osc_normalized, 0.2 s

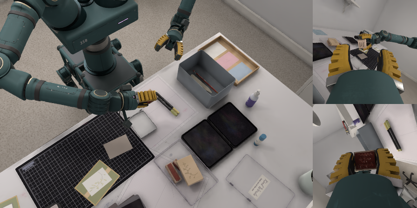R 607 -93 187, 30 86 -40, -38 -28 -88, 49. L 504 86 236, 54 -83 11, -82 -51 25, 61. Camera 991 -418 1037, -36 34 -87, 64 77 4

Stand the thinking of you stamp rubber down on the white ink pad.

[-0.135, 0.013, 0.026, 0.212, 0.091, -0.004, 0.12, -0.041, -0.233, -0.033, -0.114, 0.081, 0.011, -0.37]
